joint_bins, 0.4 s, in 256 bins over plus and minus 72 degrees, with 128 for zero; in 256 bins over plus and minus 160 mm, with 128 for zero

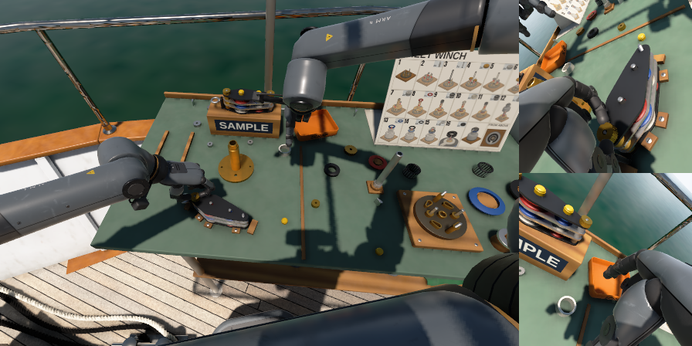R joints 104 66 -110 103 -113 61 -87, 580 -187 164, 0 0 -100, 91 -42 0, 71, tips 17 -13 122, 29 105 124, 6 44 75, -13 40 67. L joints 44 69 -65 124 75 -43 -13, 468 102 60, 0 2 -100, -29 96 2, 8, tips 17 -29 108, 25 -63 108, 6 -45 64, -13 -42 57. Torso joints 714. Base. Head -10 54. Camera 121 -13 610, 58 -10 -81, -17 -99 0

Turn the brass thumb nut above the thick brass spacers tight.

128 128 128 129 128 128 128 188 128 128 128 128 128 128 128 128 128 128 128 128 137 117 131 111 166 102 65 23 125 143 135 129 115 134 128 128 128 128 128 128 128 128 128 128 128 128
